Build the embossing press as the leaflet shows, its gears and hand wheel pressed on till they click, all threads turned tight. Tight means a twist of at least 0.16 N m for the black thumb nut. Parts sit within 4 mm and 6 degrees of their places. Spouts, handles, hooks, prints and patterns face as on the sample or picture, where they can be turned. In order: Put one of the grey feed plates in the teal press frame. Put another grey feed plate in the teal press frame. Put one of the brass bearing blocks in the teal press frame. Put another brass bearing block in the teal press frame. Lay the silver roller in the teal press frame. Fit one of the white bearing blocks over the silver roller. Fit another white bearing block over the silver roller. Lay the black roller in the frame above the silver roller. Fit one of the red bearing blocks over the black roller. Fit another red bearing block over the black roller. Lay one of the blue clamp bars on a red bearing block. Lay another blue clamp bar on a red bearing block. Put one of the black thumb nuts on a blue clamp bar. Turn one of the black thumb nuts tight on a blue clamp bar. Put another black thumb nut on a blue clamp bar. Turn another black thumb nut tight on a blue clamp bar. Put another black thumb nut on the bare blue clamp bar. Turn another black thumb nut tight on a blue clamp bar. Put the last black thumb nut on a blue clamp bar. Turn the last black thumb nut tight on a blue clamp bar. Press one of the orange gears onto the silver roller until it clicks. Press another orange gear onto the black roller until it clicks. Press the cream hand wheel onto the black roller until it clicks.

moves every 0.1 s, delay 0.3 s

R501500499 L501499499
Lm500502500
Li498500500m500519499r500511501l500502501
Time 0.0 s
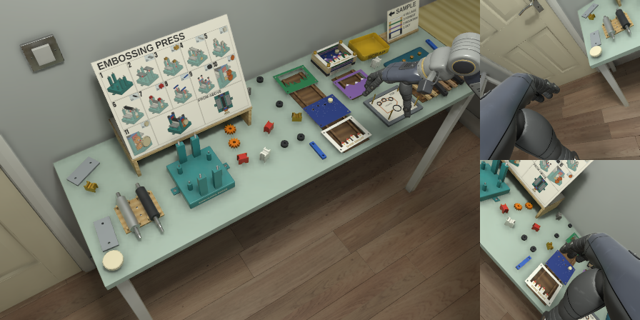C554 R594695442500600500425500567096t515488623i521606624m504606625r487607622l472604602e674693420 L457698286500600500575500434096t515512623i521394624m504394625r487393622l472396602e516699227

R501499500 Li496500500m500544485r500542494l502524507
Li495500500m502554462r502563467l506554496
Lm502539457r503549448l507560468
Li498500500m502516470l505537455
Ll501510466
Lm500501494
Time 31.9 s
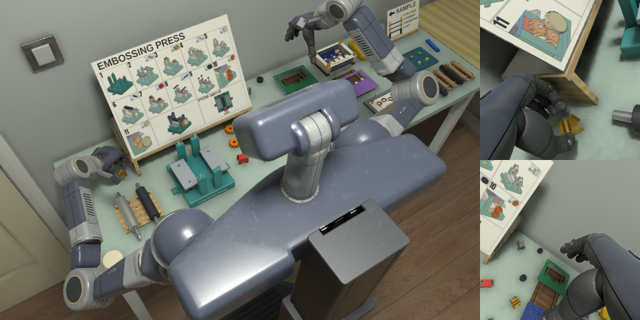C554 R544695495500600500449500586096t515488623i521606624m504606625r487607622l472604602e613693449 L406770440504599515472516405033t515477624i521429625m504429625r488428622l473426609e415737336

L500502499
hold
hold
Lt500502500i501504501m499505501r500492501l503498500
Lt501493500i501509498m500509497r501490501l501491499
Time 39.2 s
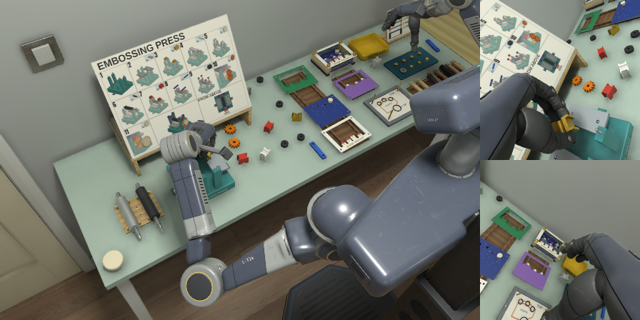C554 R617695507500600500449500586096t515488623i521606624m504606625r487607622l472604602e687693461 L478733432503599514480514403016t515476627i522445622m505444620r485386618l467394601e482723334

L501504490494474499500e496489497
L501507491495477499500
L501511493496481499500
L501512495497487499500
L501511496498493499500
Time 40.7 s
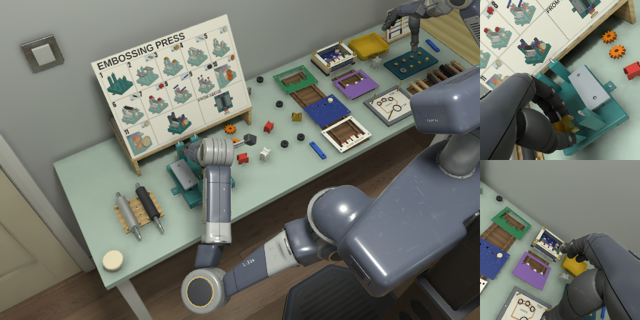C554 R617695507500600500449500586096t515488623i521606624m504606625r487607622l472604602e687693461 L478743424501600498545498411016t515477627i522445622m504446619r484368608l464382591e483723330

hold
Lr500497497l500499499
Lr500497497
hold
hold
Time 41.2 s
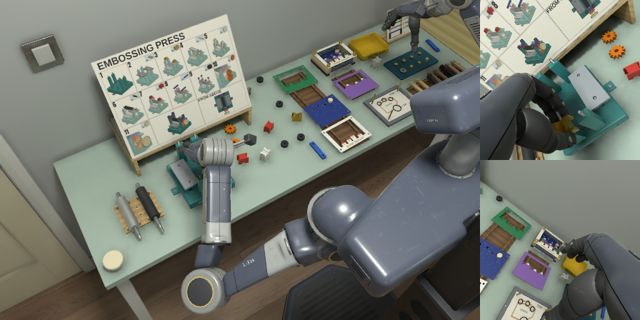C554 R617695507500600500449500586096t515488623i521606624m504606625r487607622l472604602e687693461 L478743424501600498545498411016t515477627i522445622m504446619r483357599l462377585e483723330

hold
L499500502498498497500
L498500504496496493500
L497500505495496491500
L497500504496497492500
L499500502498498496500
L500499500499499499500
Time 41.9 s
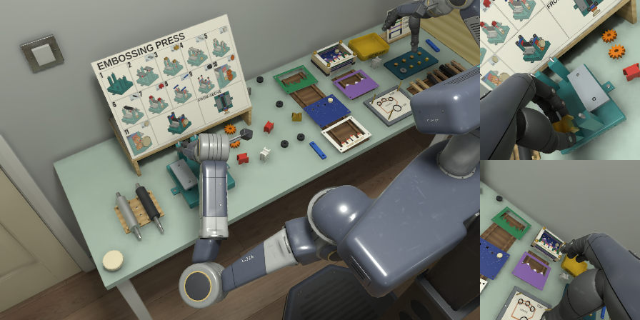C554 R617695507500600500449500586096t515488623i521606624m504606625r487607622l472604602e687693461 L478743425508599494548491413016t515477627i522445622m504446619r482355597l462377585e481721333

L501499499
hold
hold
hold
hold
L499500499
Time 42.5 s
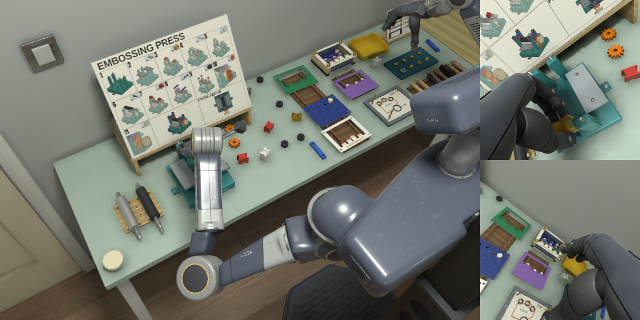C554 R617695507500600500449500586096t515488623i521606624m504606625r487607622l472604602e687693461 L477743426514599491549485414016t515477627i522445622m504446619r482355597l462377585e480720336

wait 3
L501500499
L502501499
L502502499500501500500
L501503499
L501504499
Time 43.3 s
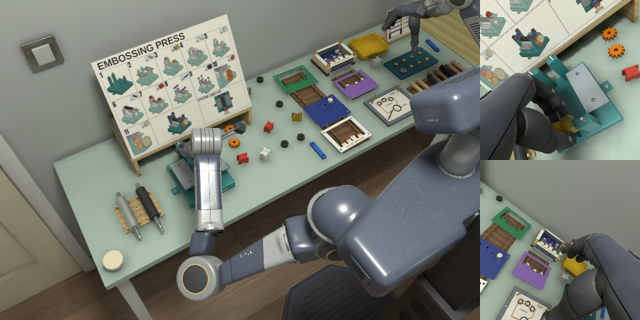C554 R617695507500600500449500586096t515488623i521606624m504606625r487607622l472604602e687693461 L477744426514599491549485414016t515477627i522445622m504446619r482355597l462377585e480720336

L501504499
L500503499
hold
L500500499
hold
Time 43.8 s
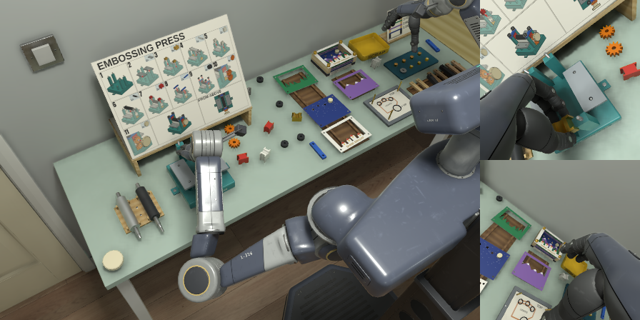C554 R617695507500600500449500586096t515488623i521606624m504606625r487607622l472604602e687693461 L478746426514599491549485414016t515477627i522445622m504446619r482355597l462377585e481722336

hold
L501502499501500500500e500499498
L501506499502500501500
L501511499503500504500
L502516498505500507500
L502519497508500509500
L502520497508500509500i500504499
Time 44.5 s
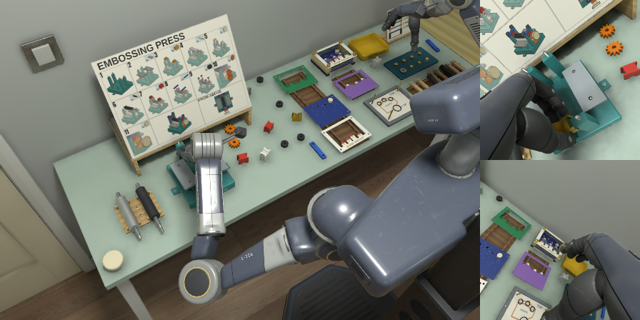C554 R617695507500600500449500586096t515488623i521606624m504606625r487607622l472604602e687693461 L477748426513599492549486414016t515477627i522445622m504446619r482355597l462377585e481722334

L503520498506500507500
L502520499503500504500e513513492
L501518499
L501515499
L501509500
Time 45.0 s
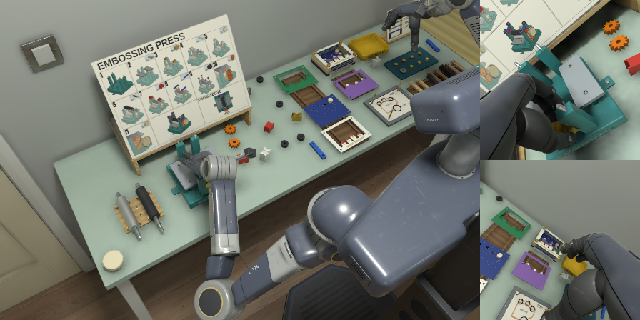C554 R617695507500600500449500586096t515488623i521606624m504606625r487607622l472604602e687693461 L478758426499600504550504413016t515476627i523445623m504445619r482355597l462377585e490734327

L501504499
hold
hold
hold
Lt499506499i500498500m500496501
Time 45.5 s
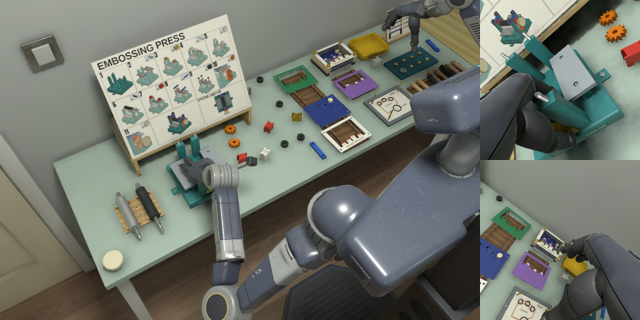C554 R617695507500600500449500586096t515488623i521606624m504606625r487607622l472604602e687693461 L478765426498600504549505413016t515476627i523445623m504445619r482355597l462377585e494737325

Lt499505499m500495502
Lt500506499i499497500m500495502
Lt499508500m500496502
Lt499507499i500498501m500500501
Lt499501499i500502500m500503500
Li499502500m500503500
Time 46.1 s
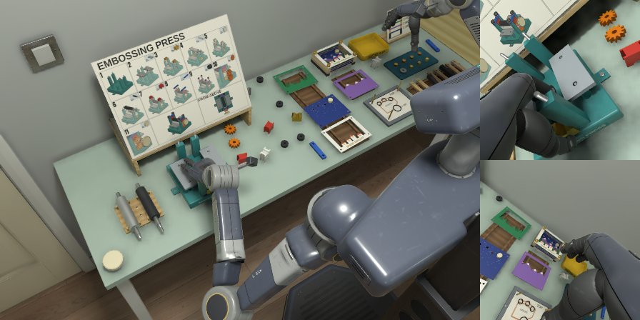C554 R617695507500600500449500586096t515488623i521606624m504606625r487607622l472604602e687693461 L478765426498600504549505413025t515481626i522442623m504440621r482355597l462377585e494737325

Lt500496499i499502500m500503500
Lt500497500i499502500m500503500
Li500502500
Li500502500m500501501
L500500499t500499500i500502500
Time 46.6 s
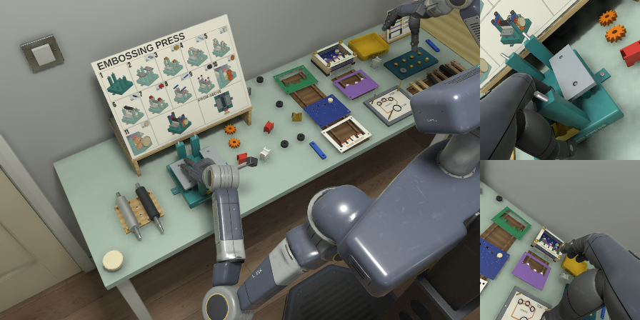C554 R617695507500600500449500586096t515488623i521606624m504606625r487607622l472604602e687693461 L478765426498600504549505413027t514484625i521443623m504442622r482355597l462377585e494737325

Li500502500
L500498499i499502500m500499501
L500494499
L501484499m500498501
L501473499i500500501m500498501
L501461499i501498501m500499501e482479508
L500454499i501497502e479473510
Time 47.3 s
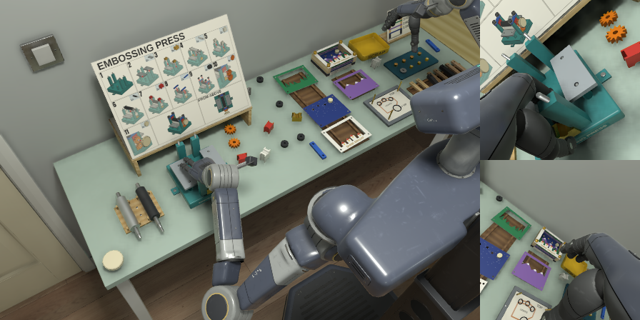C554 R617695507500600500449500586096t515488623i521606624m504606625r487607622l472604602e687693461 L478764426498600504549505413023t514482625i520445624m504443624r482355597l462377585e493736325

L501462500i501497501e483477509
L501475500
L500488499i500499500
L500496499
hold
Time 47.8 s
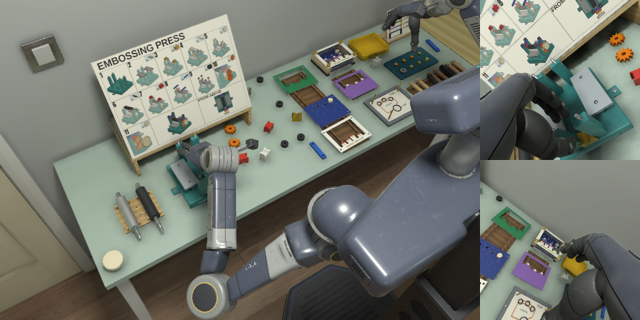C554 R617695507500600500449500586096t515488623i521606624m504606625r487607622l472604602e687693461 L478745426498600504549505413025t514482625i521442626m504442625r482355597l462377585e485726329

hold
Lt501502500i500485500m500483500r504552525l507531521
Lt501510500i500477500m500478501r504551524l510534524
Lt501518500i500470500m500474501r503532512l508520514
Lt500523500i500470500m500475501r502501501l504496499
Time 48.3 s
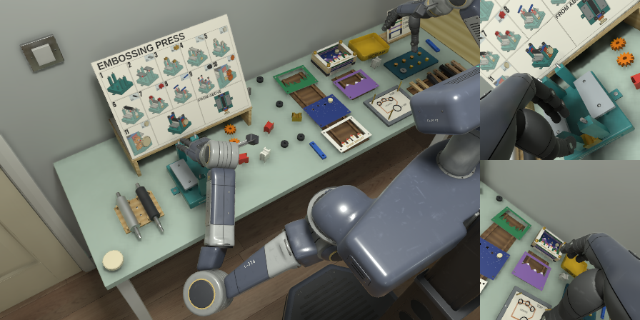C554 R617695507500600500449500586096t515488623i521606624m504606625r487607622l472604602e687693461 L478742426498600504549505413026t514482625i521441626m504441625r483357600l462378586e484724329

Lt501517499i500476498m500475499r501492501
Lt500512498r501494500l501493496
Lt500507499m500491499r500497500
hold
Lr500499500l499498499
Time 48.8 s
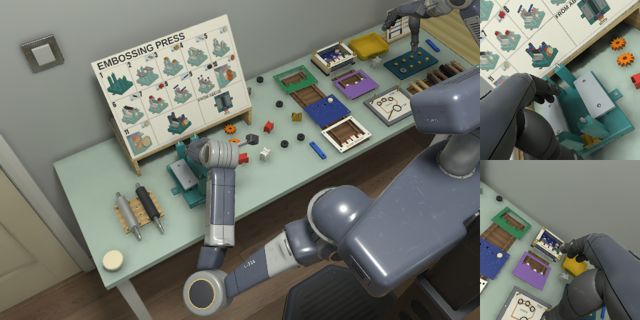C554 R617695507500600500449500586096t515488623i521606624m504606625r487607622l472604602e687693461 L478742426498600504549505413094t515507624i521397625m504399626r487395622l472397603e484724329

L503500501t500487502i500508501m500509500r500509500l499507504
L506501505500501500500t500485502i500512501m500512500r500512500l500510505
L513503512500503500500t500487501i500513500m500511500r500512500
L521505521500505500500i500511500m500511500r500512500l501510503
L530507530499506500500t500495500i500512500m500512500r500512500l500511502
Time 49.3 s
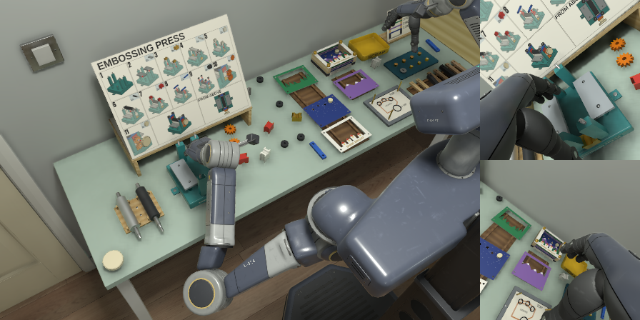C554 R617695507500600500449500586096t515488623i521606624m504606625r487607622l472604602e687693461 L479742427498600504549505413091t515507624i521400626m504400626r488399622l472401605e484724330

L537508537499507500500t500500498i500512500m500512500r500512500l500512501e493497541
L541509541500508500500t500498498i500512500m500512500r500512500l500511500e495496545
L542510542500509500500t500491500i500511500m500512500r500512500l500509499e499497548
L542510543500509499500t500489500i500505500m500506500r500505500l500503500e503498549
L542510543500509499500t500489500i500503500m500505500r500504500l500502500e507497550
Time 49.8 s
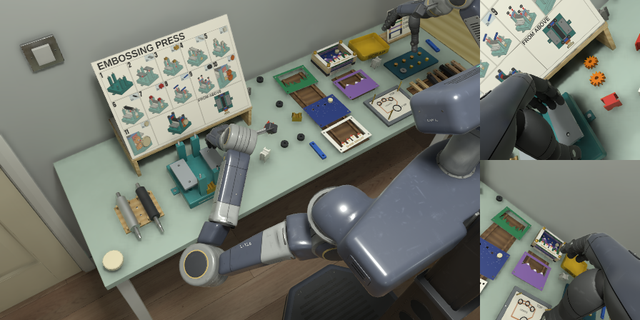C554 R617695507500600500449500586096t515488623i521606624m504606625r487607622l472604602e687693461 L494746442499600503539503408061t515495625i521420625m504418626r488419622l473420610e481724344

L543510542500509500500t500489500e511497549
L543510542500509500500t500498499i500503499m500503499e516498548
L542510542500509500500t500498500i500501500m500501500e519496547
L541510542500509500500t500497500i500501500e522494546
L542510543500509500500t500492499i500503500m500501500e526494544
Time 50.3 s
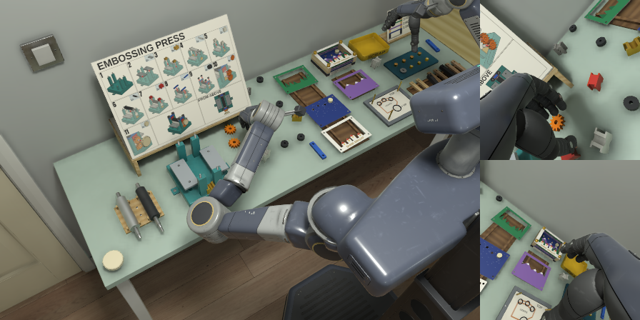C554 R617695507500600500449500586096t515488623i521606624m504606625r487607622l472604602e687693461 L517752467500600502523502403036t515480625i521429625m504429626r488428622l473427609e483722372

L542510543500509500500t500498500i500501500m500500499e530494542
L538511539500508500500i500499500m500499500e531495536
L533513534501507500500m500499500e530496530
L525514526501506499500
L516515516501504499500i500499500
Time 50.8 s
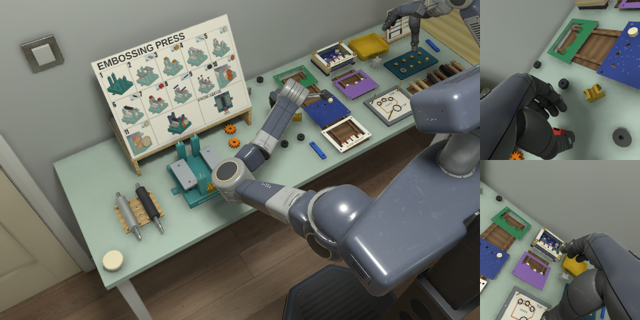C554 R618695507500600500449500586096t515488623i521606624m504606625r487607622l472604602e687693461 L541758491500600500506500400030t515476624i521431625m504430625r488429622l473427609e497719397

L508513508501502500500
L503509503
L500505500
hold
hold
